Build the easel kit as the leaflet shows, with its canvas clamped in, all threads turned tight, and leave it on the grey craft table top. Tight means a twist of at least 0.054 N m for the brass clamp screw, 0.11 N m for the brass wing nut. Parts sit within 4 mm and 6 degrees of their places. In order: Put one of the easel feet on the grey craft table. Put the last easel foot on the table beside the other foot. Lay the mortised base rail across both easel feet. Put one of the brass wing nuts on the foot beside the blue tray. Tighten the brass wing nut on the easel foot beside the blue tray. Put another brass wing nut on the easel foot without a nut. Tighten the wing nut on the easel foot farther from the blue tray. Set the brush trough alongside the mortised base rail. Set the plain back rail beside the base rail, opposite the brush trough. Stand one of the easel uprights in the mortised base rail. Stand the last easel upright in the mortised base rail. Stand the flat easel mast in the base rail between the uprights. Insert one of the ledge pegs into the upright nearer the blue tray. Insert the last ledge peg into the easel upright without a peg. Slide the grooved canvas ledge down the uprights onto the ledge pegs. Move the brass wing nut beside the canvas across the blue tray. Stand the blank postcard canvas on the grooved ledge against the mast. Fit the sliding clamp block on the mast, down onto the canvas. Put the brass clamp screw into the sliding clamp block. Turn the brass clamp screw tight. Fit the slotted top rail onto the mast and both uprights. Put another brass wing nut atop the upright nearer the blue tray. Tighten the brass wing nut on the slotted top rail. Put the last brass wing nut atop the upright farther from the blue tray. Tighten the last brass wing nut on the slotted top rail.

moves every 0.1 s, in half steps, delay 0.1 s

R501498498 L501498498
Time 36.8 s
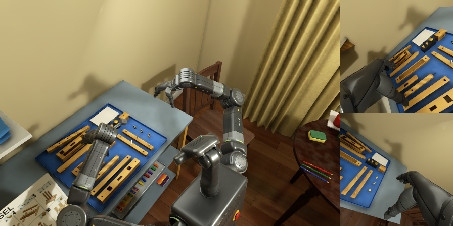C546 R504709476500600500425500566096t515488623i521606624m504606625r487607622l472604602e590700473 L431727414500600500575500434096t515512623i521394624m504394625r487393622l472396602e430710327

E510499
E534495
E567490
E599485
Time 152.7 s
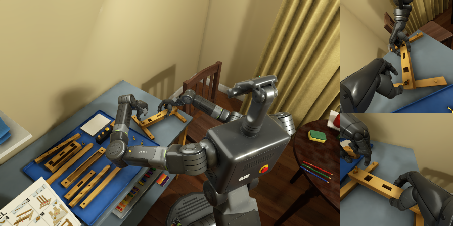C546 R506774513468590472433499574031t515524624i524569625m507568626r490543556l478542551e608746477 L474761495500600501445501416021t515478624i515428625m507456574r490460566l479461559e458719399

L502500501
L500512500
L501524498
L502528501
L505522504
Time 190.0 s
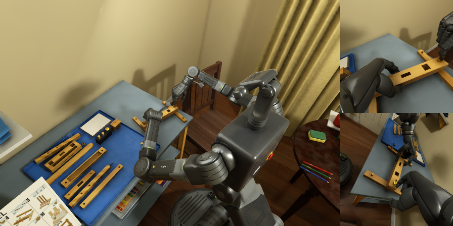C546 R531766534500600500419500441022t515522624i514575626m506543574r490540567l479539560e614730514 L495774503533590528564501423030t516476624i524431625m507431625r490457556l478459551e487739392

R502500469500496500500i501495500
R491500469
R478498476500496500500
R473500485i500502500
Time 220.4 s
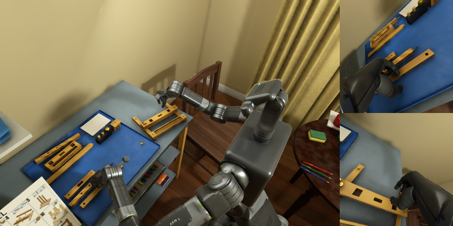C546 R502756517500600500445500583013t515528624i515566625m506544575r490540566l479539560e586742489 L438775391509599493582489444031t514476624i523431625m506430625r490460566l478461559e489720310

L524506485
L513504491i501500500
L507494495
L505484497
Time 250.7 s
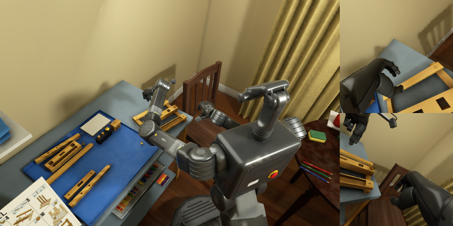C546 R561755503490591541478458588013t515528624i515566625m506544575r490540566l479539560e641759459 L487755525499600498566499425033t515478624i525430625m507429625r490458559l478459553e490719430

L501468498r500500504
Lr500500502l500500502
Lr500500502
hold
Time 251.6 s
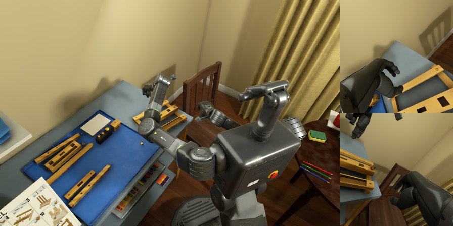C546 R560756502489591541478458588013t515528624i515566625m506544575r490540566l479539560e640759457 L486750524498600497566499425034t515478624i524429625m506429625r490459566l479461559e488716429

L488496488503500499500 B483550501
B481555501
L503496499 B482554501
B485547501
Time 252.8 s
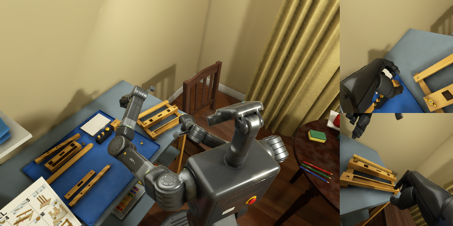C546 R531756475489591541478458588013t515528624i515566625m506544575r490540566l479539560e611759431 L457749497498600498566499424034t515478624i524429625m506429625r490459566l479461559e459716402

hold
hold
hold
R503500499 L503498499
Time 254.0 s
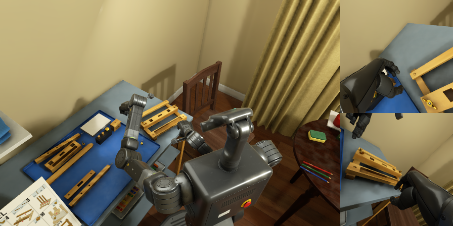C546 R530769475489591540477459588013t515528624i515566625m506544575r490540566l479539560e599781407 L456763497499600498566499425034t515478624i524429625m506429625r490459566l479461559e466740404

R501494498
hold
hold
hold
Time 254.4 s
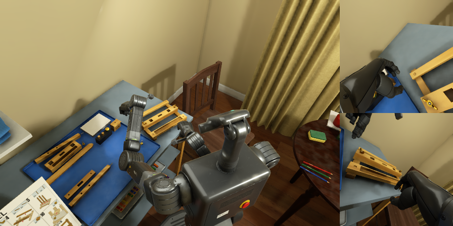C546 R530769474489591541477458588013t515528624i515566625m506544575r490540566l479539560e594783401 L456763496499600498566499425034t515478624i524429625m506429625r490459566l479461559e468744406

L489498491t500497500i500502500m500503500
R501500498502500501500 L470496480499500502500t500494500i500504500m500505500
L441494465498498504500i500504500m500505500
R501498498 L419492452496498505500i499501500m500501500
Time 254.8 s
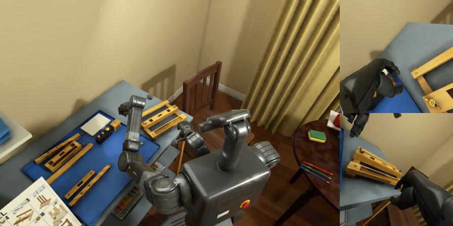C546 R530769474489591541477458588013t515528624i515566625m506544575r490540566l479539560e594783401 L454763495498600498566499425029t515475624i524431625m506432625r490459566l479461559e467744404

L403492443495498506500t501488497i499505499m500506498r500500498l500500499
L398494439494498508500t500498499i500501500m500502499r500501500l500501500
L396498438492498507500t501491497i500505499m500505498r500500498l500500499
L398500439491498509500t499505501i500499500m500498501r500500501l500500501
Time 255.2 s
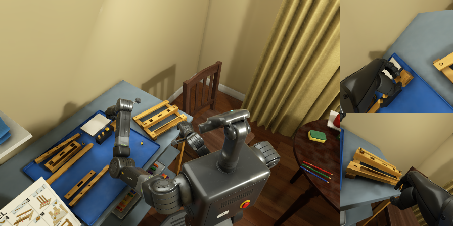C546 R530769474489591541477457588013t515528624i515566625m506544575r490540566l479539560e594783401 L435762484494600494567500426015t516466623i523435625m506437624r490460566l479461559e458745396

L398500439491498509500i500499501
L398502439491496509500t499506502r500500501
L400502439491496509500
L400504439491496511500e462482459
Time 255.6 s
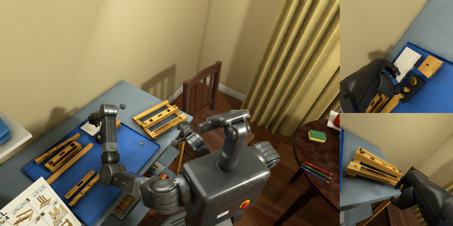C546 R530769474489591541477457588013t515528624i515566625m506544575r490540566l479539560e594783401 L414762472489599488568499427021t515471624i524434626m506435625r490460566l479461560e449743388

L399506441491496511500
L399506441491498509500
L401506442491498509500
L399506441491496511500
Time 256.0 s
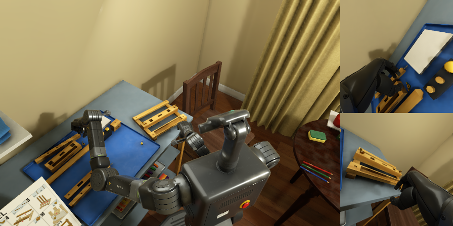C546 R530769474489591541477457588013t515528624i515566625m506544575r490540566l479539560e594783401 L393764460483597482570499428022t515471624i524434626m506435625r490460566l479461560e442740380

L397506440491496511500
L399506441491496511500
L402506445491498511500
L409504448491498511500
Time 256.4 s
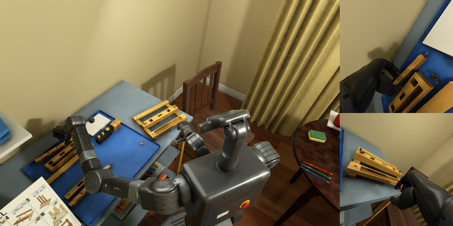C546 R530769474489591541477457588013t515528624i515566625m506544575r490540566l479539560e595783401 L371766447477594475572499430022t515471624i524434626m506435625r490460566l479461560e438735376

L432504461493498510500
L455500473497498507500
L480498486
hold
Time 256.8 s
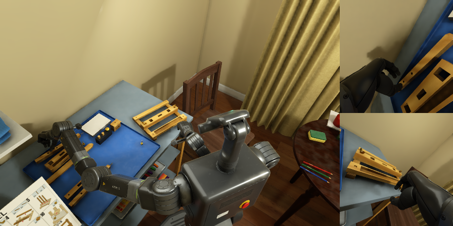C546 R530769474489591541477457588013t515528624i515566625m506544575r490540566l479539560e595783401 L357767439472591470573499431022t515471624i524434626m506435625r490460566l479461560e436731377

hold
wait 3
L504496500
hold
hold
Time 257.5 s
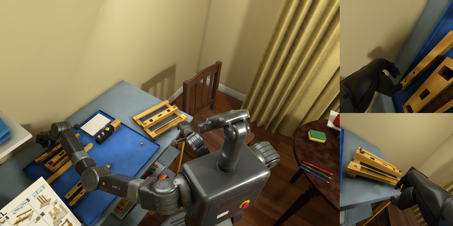C546 R530769474489591541477457588013t515528624i515566625m506544575r490540566l479539560e595783401 L355767438471591470573500431022t515471624i524434626m506435625r490460566l479461560e436731377

hold
Lt500503500i500497500m500497500
hold
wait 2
L503506499
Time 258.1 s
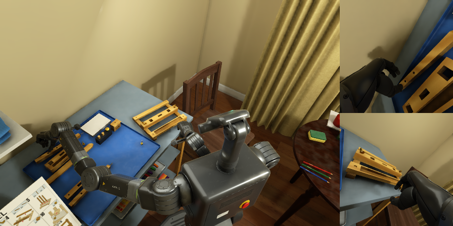C546 R530769474489591541477457588013t515528624i515566625m506544575r490540566l479539560e595783401 L355767439471591469573500431027t515474624i524432626m506432625r490460566l479461560e436731377

L502522496
L502536495
L502540496499500502500
L503536499
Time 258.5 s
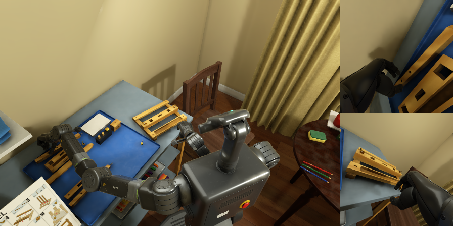C546 R530769474489591541477458588013t515528624i515566625m506544575r490540566l479539560e595783401 L355773438471591469573500431028t515474624i524432626m506432625r490460566l479461560e437732376

L504528500
L504514500500500500500
L503506499
hold
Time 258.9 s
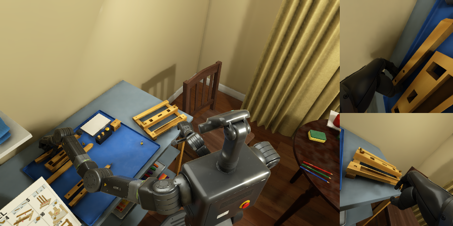C546 R530769474489591541478457588013t515528624i515566625m506544575r490540566l479539560e595783401 L355778438471590469573500431026t515474624i523434625m506432625r490460566l479461560e438734377

L501500498i501497500
Lm500499500
Lt500497500i501501500m500502500
Lt500495500i500503501m500504501
Lt500495500
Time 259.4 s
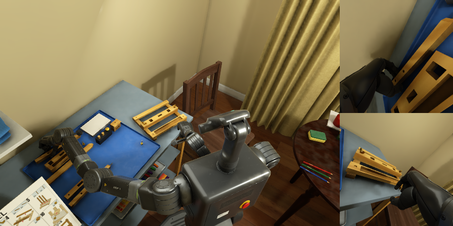C546 R530769474489590541477457588013t515528624i515566625m506544575r490540566l479539560e595783401 L355778438471591469573500431024t515473624i524435625m506433625r490460566l479461560e438734377

Lt500495500i500504500m500505500
Lt500496500i500506500m500506500
Lt500501500m500501500
Lt501493498i500503499m500503498r500500499
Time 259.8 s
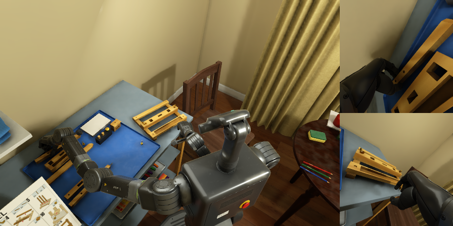C546 R530769474489591541478457588013t515528624i515566625m506544575r490540566l479539560e595783401 L355778438470591470573501431017t515470625i524438626m506438626r490460566l479461560e438734377

Lt502480493i499508496m499508495r500500497l500500498
Lt504469488i498512495m499513494l501500497
Lt504469487i498514495m499514494r500500497
Li498515495r500500497l501499497
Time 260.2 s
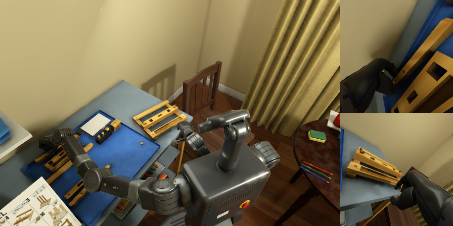C546 R530769474489591541477457588013t515528624i515566625m506544575r490540566l479539560e595783401 L355778438471591469573500431014t515468624i524438625m506438625r490460564l479461557e438734377

Lr500500497
Lr500500497l500500498
Lm499515493r500500497l500500498
hold
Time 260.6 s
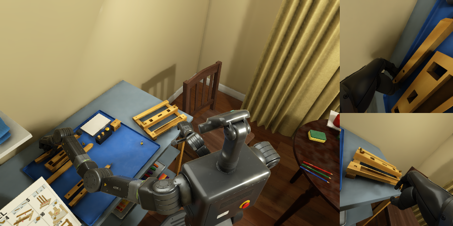C546 R530769474489591541477457588013t515528624i515566625m506544575r490540566l479539560e595783401 L355778438471591469573501431014t515467624i524438625m506438625r490460560l479460555e438734377

Li497515494r500499497l500499498
L503496499
L503488499
L504468500t502474489i498514495m500513494r499499499l500499499
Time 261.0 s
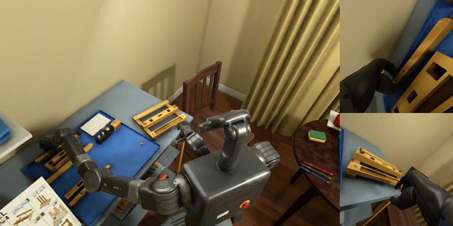C546 R530769474489591541477458588013t515528624i515566625m506544575r490540566l479539560e595783401 L355778438471591469573500431014t515467624i523438625m505438625r490459557l479459552e438734377

L512442503501500498500t502480493i499511497m501510496
L529430513504502495500i499511496r500499499l500499499
L555434529510502492500r500499499
L578450542514502489500t502476491i498513495m499511495
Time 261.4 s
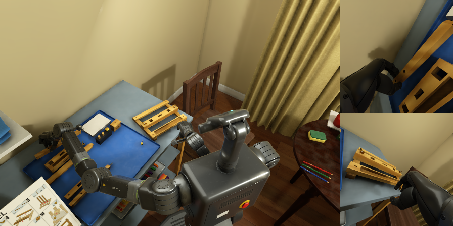C546 R530769474489591541477457588013t515528624i515566625m506544575r490540566l479539560e595783401 L359768440473592471572500431015t515468624i524438625m507438625r490458556l478458551e437733376

L596464550515502487500t502473489i498513495m499513494e504516495
L606472552516504483500t503470487i497515494m499514493
L609474554519504482500r500499500
L609472554519502482500m498514494
